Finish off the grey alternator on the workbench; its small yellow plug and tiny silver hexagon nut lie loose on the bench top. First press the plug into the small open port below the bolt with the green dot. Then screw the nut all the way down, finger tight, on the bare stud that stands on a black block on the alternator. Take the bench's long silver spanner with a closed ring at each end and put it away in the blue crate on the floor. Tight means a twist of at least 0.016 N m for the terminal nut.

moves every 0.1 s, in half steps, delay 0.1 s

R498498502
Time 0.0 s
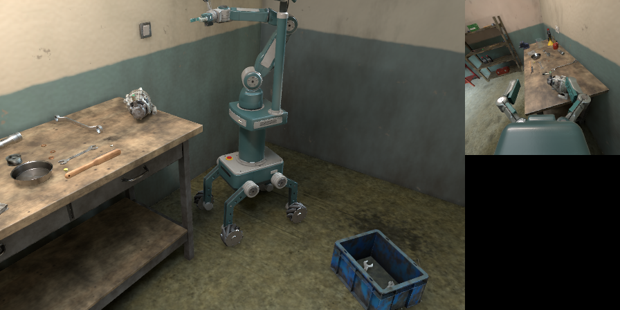C529 R451596773428507431433516572070

B500501499
B501505497
B502511494
B503516492
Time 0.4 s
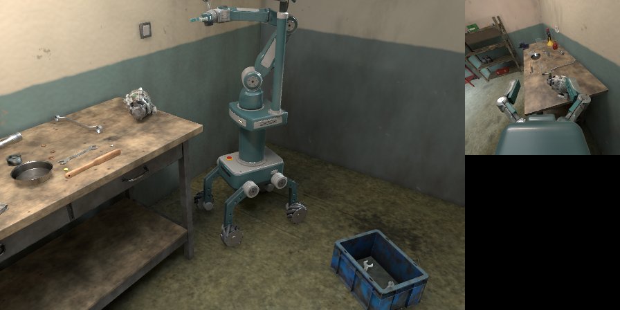C529 R451596773427507432433516573070

B503521489
B504526486
B505531483
B507535480
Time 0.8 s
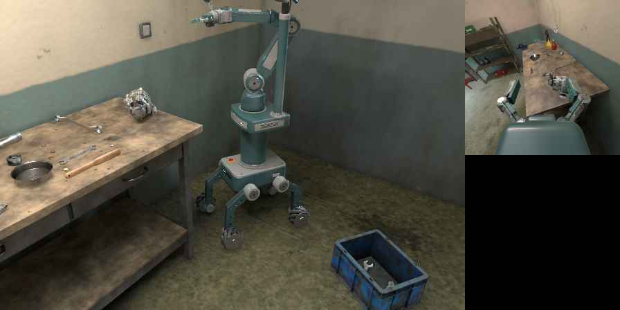C529 R453596766425507434436516575070

B507539478
B508544476
B509548473
B510551471
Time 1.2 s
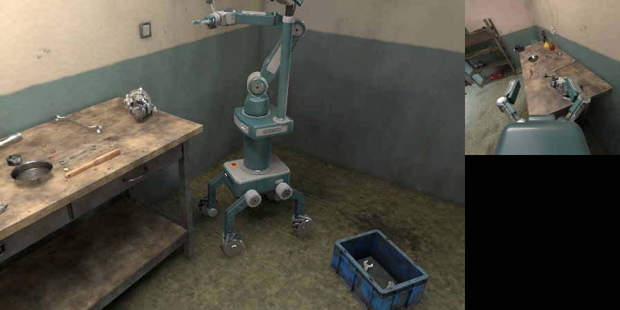C529 R455596755420507440441516579070

B510555469
B511559468
B512562466
R501498496 B513564464
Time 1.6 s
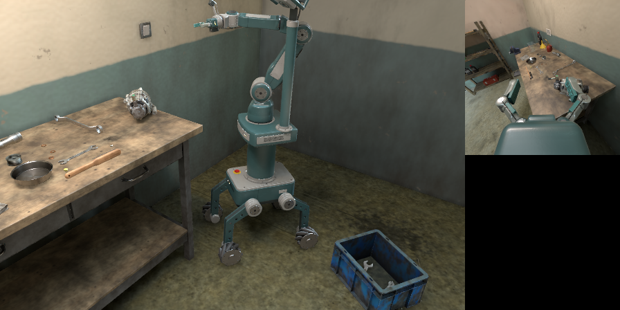C529 R457596738415507448449516585070

B513566463
B513569461
B514570461
B514572460
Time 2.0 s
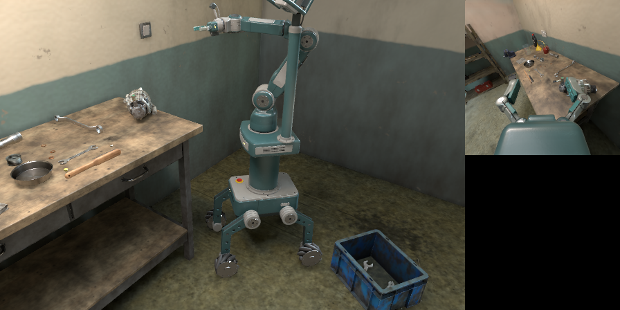C529 R457596719410507458459516590070

B515573459
B514572459
B515572459
B515573459
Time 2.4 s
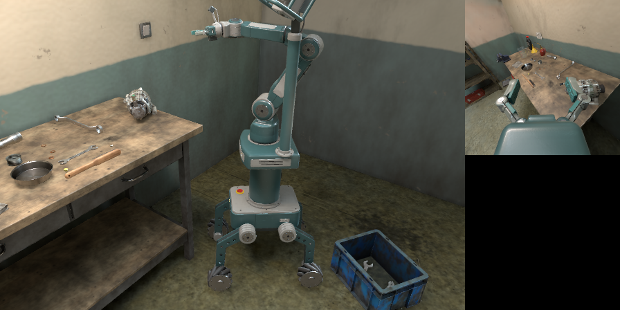C529 R454596697405507469471516594070

B515574459
B514573460
B513571461
B513569461
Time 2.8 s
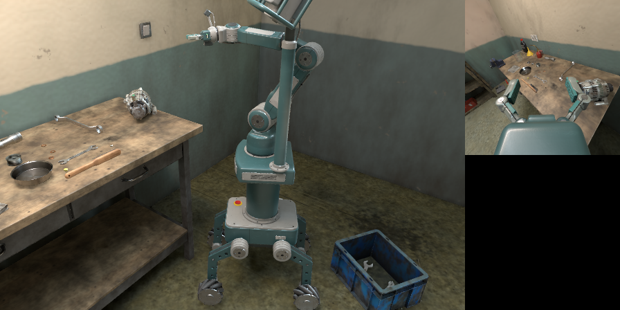C529 R449596677402507481482516597070

B513566462
B513564464
B513563465
B512559467
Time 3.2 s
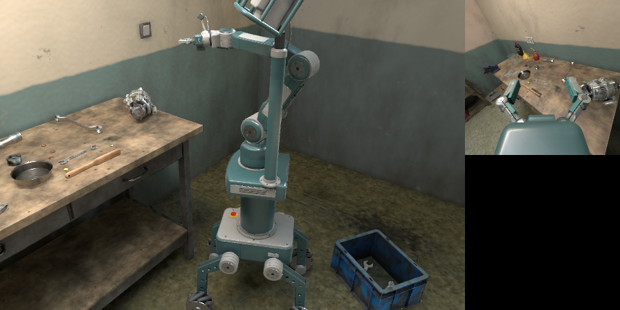C529 R442596658401507492494516598070

B510556469
B509553470
B509549472
B509545475
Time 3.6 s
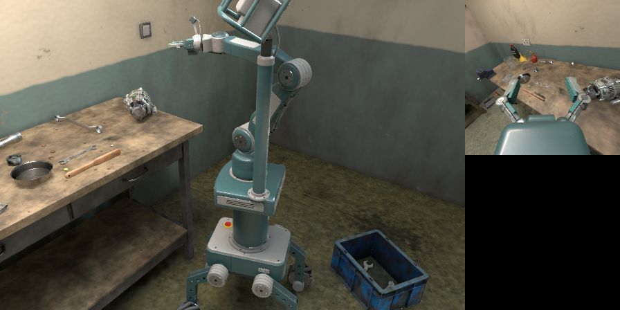C529 R435596644400507502503516599070

B508541477
B506536480
B505532482
B505528485
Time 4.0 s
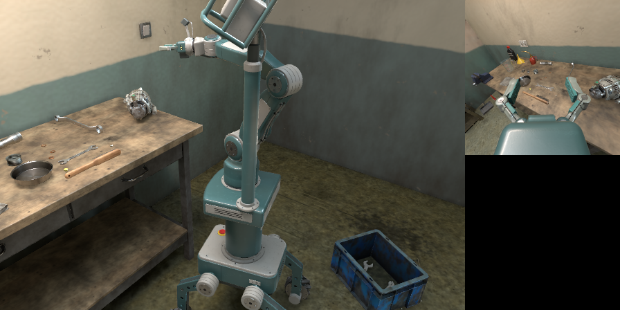C529 R429596634401507509509516598070

B504523487
B503517490
B502512493
B501507496
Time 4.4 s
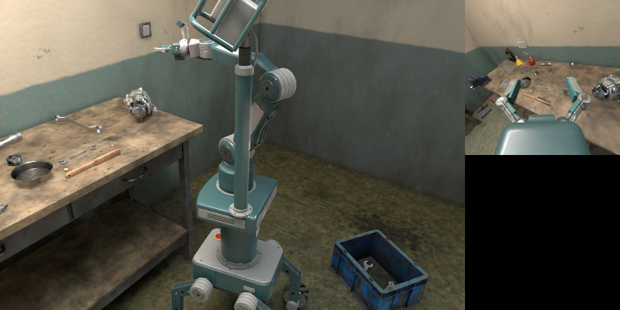C529 R425596629401507512513516598070

B501504498
B506507495
B515515488
B525526480
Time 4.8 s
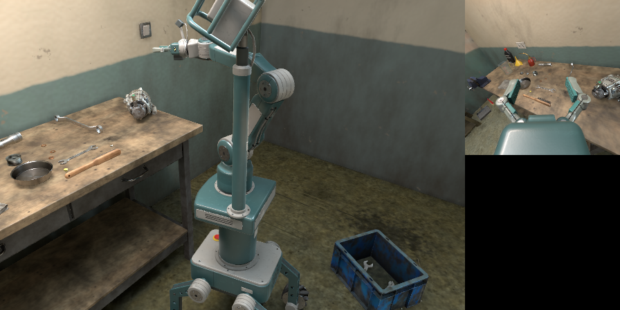C529 R424596630401507514515516598070

B533535475
B539541470
B542544466
B544544465
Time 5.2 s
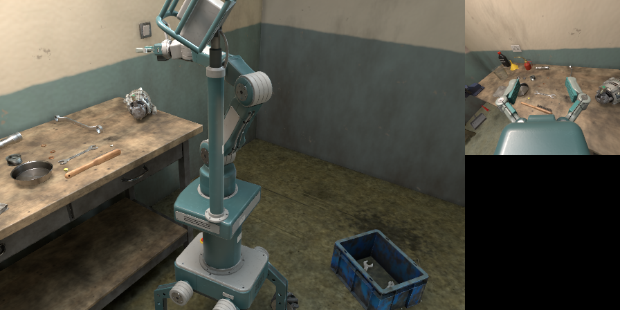C529 R407596627403507521522516596070

B543542466
B540539468
B534534472
B526526479
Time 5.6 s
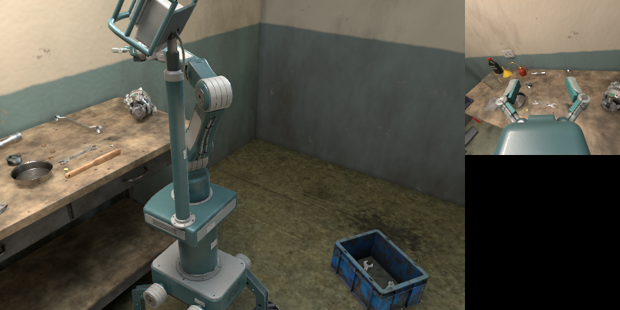C529 R387596627405507531532516593070

B518518485
B508509492
hold
hold
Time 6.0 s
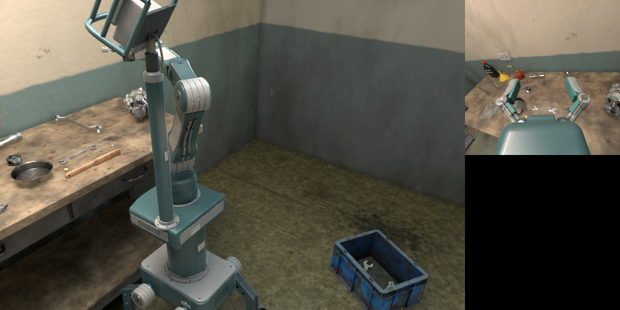C529 R380596628406507535535516592070

hold
hold
hold
R490520490502496491496 B500500500
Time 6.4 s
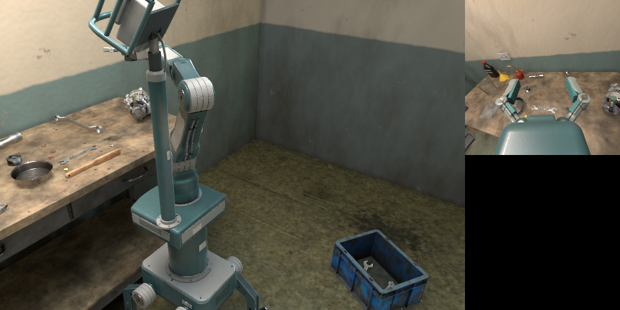C529 R381596629406507535535516592070

R478548482504490481488
R468576474506484470500
R458594466507482464486
R455604460508478462500
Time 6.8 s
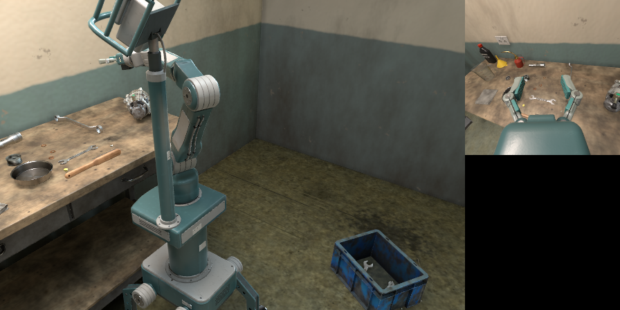C529 R375609624406521527529507595056

R455606460508476460489
R455608462506474460500
R455606460506472462490
R453608461506470462500
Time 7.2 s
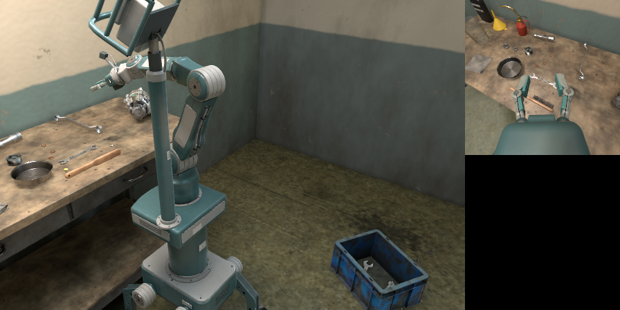C529 R365632615413547513512495599039

R453608459505468464493
R455606460503468467500
R455606460503466467500
R455604460503466467500
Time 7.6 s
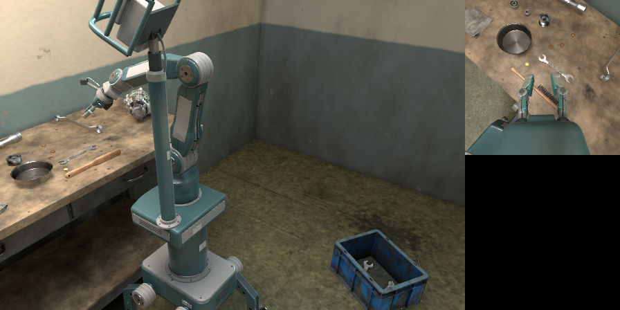C529 R354657606427568496486491599028

R455606458501466467500
R457604460500466469500
R457600462499468474500
R463588469498476482500
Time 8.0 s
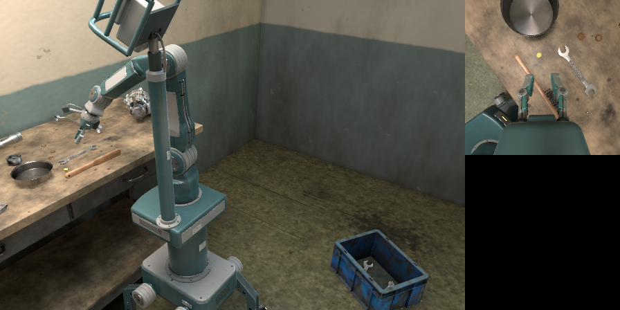C529 R344680597449584481460496592028

R468572476498488490500
R476552484
R484534491500498500500
R493514495
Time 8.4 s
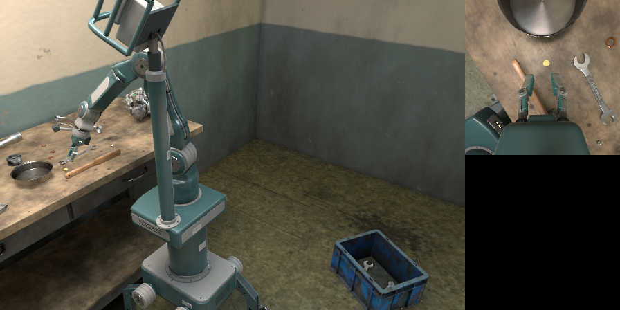C529 R337695592457587476452500588028

hold
hold
hold
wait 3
R504494501
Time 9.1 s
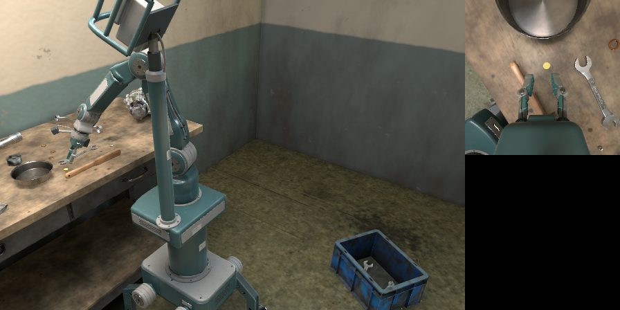C529 R336696592457587476452500588028

R506494501
hold
hold
R488518502
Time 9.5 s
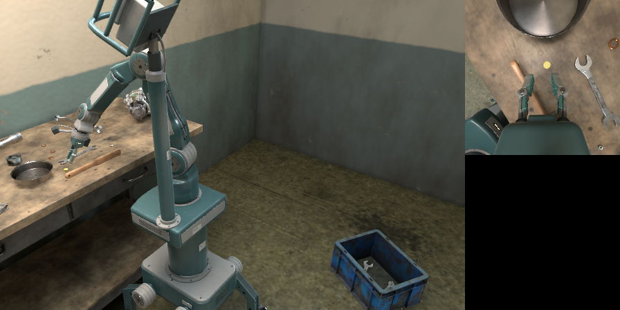C529 R337696592457587476452500588028

R478538502500500500497
R480544500
R489536498
R498522498
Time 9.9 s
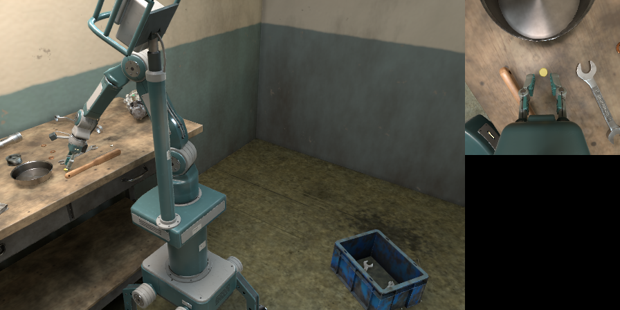C529 R333705592457587476452500588025

hold
hold
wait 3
R502500502
R502504502
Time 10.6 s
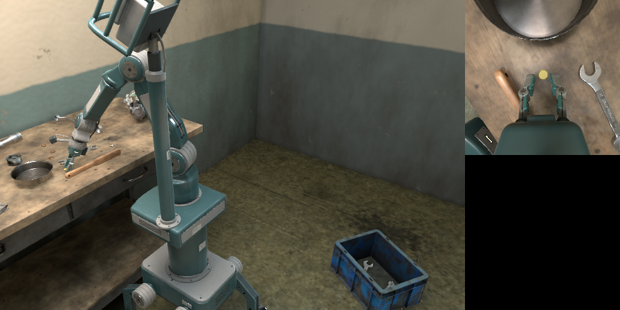C529 R333706592457587476452500588025

R502506500
R502506500
R502496500
hold
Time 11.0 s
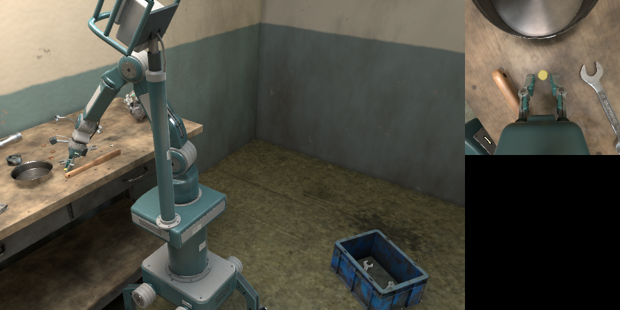C529 R332707592456587476452500588025

hold
hold
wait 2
R502496502498500502500
R500494502498500502475
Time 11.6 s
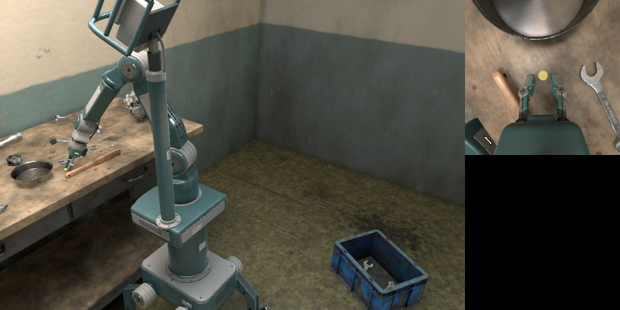C529 R332707591457587476452500588025

hold
hold
hold
R502498502
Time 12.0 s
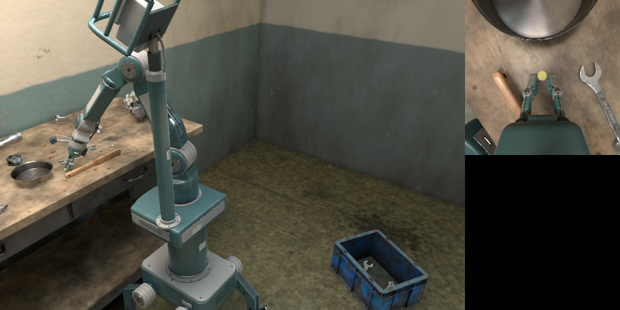C529 R332707592456586476452500588015

hold
hold
R504474501
R507446505
R516420519500502500500
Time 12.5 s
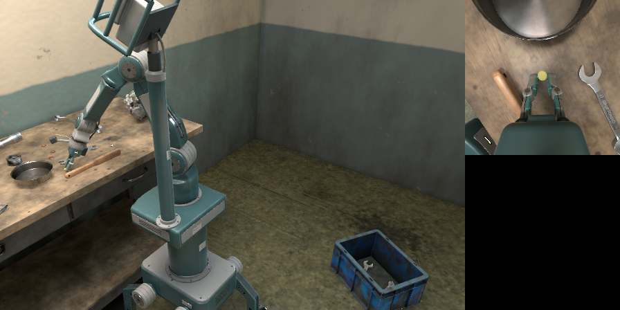C529 R332705592456586475452500588014

R528412537500504498500
R542426565501508496500
R553450589503510495500
R559462600501510494500
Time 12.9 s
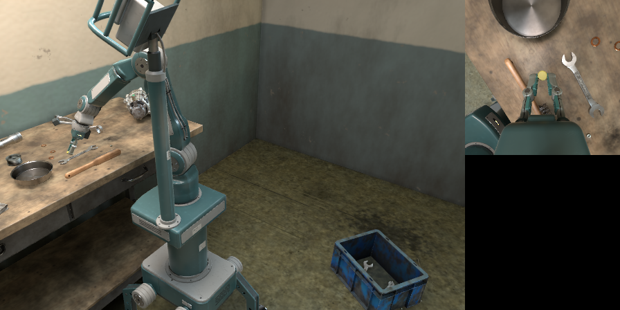C529 R338689600456587477455500589014

R562464602501510494500
R562466602503512493500
R560468602503512493500
R560468602503510493500
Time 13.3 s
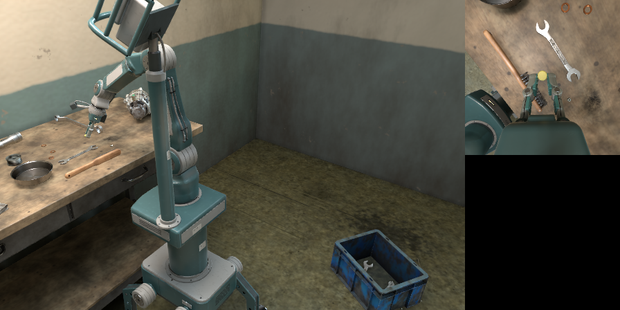C529 R350681622458589482462501593014

R560466602503510495500
R561466600503512495500
R562466602503512493500
R560466602503510493500
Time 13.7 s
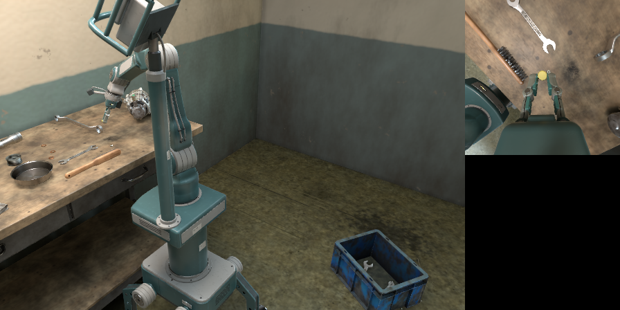C529 R363674643460591486470501595014

R560466602501510496500
R559466600501512496500
R559468600503512495500
R559468600503512495500
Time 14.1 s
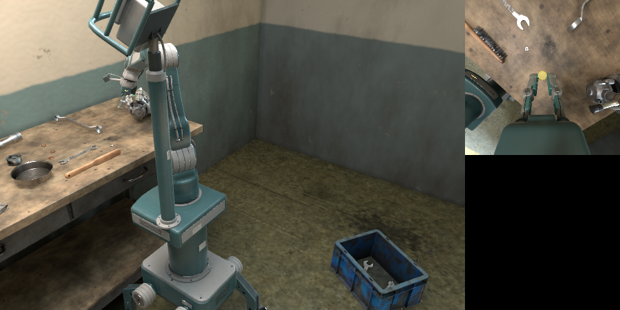C529 R375667665462592490478501598014

R560466602503512495500
R557466599503510495500
R556468595504510497500
R548478586504510497500
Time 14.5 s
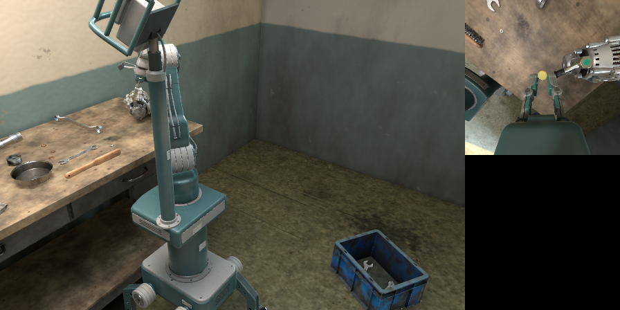C529 R388660687465594495486500599014

R537492570504508497500
R517510541
R501522516502502500500
R496516503
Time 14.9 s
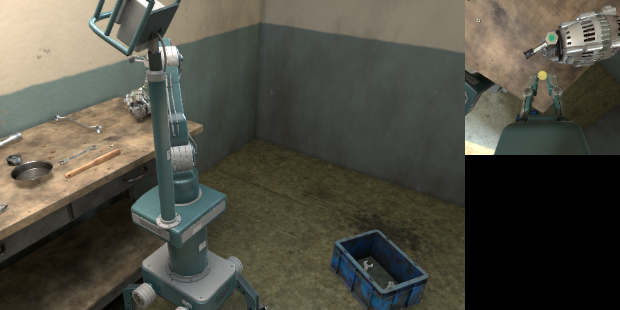C529 R395659702467594499492499600014

R498504498
hold
hold
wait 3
R499496496
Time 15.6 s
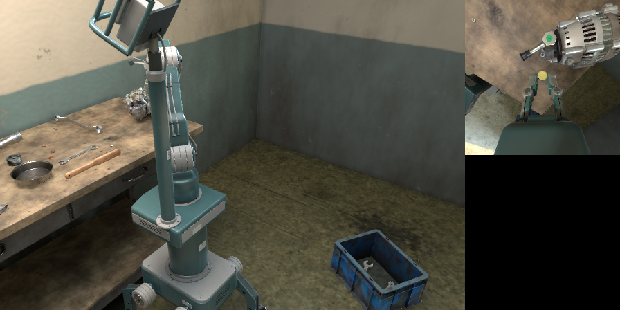C529 R395661703467594499492498600014

R499496494
hold
hold
hold
R494516499
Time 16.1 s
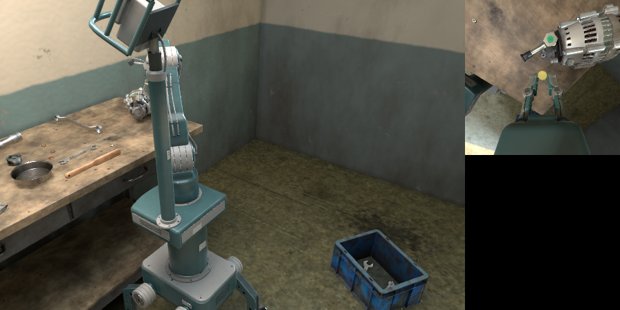C529 R394661702467594499492498600014

R485534499
R481546498
R483544497500500500500
R487534498
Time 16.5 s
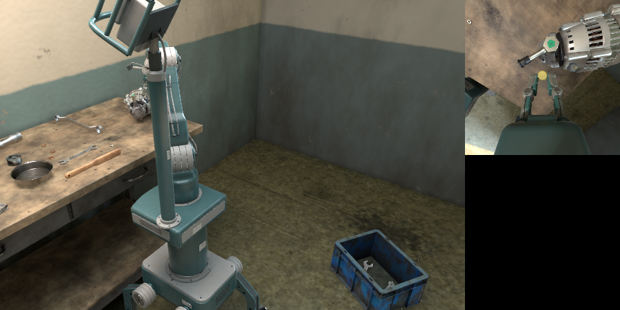C529 R392668702467594499492498600014

R491522498
hold
hold
R502496498
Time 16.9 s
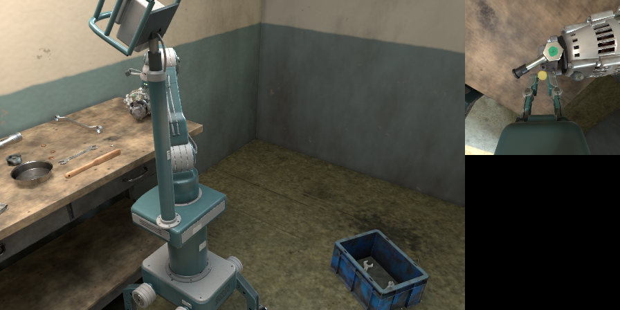C529 R389674702467594499492498600014

R502498498
hold
hold
R498510498
